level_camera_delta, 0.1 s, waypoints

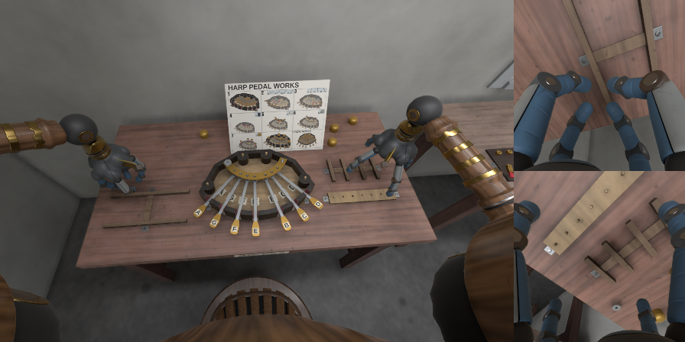R 457 745 481, 0 100 0, -10 0 99, 195, tips 0 -110 179, 110 0 179, 0 110 179, -110 0 179. L -460 747 415, 1 100 0, 48 0 -88, 38, tips 0 29 179, 29 0 179, -1 -29 178, -28 0 179. Base. Head -4 58. Camera 871, 0 85 53, 100 0 0

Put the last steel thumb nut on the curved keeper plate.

R500531500500500500500t500500500i500500500m500501501r500500501 L501530500500500500499t500499500i500499500m501500500r500501499 B500501500 E499500
